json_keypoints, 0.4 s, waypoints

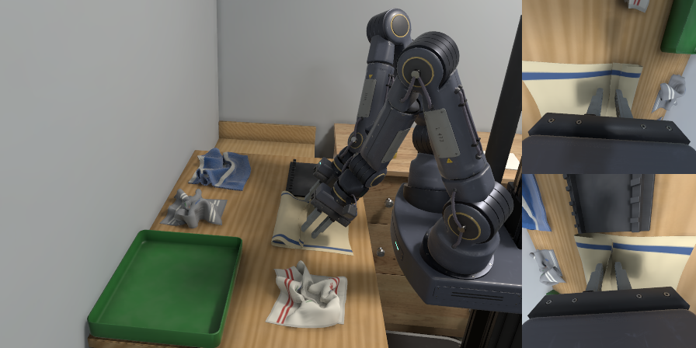R 402 -74 28, 55 0 -84, -84 0 -55, 22. L 405 77 27, 55 0 -83, 83 -1 55, 22. Base. Camera 418 1105 706, 10 -88 -46, -99 -13 2
{"right": {"points": [336.3, -73.8, 128.0, 419.8, -74.4, 39.3, 384.8, -74.4, 16.2]}, "left": {"points": [338.5, 76.9, 127.3, 422.2, 76.4, 38.7, 387.1, 76.7, 15.5]}, "base": [0.0, 0.0, 0.000]}

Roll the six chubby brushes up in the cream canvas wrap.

{"right": {"points": [334.4, -74.1, 138.0, 416.3, -74.6, 47.8, 381.0, -74.4, 25.4]}, "left": {"points": [336.5, 76.3, 137.6, 418.7, 76.0, 47.6, 383.2, 76.3, 25.0]}, "base": [0.0, 0.1, 0.000]}
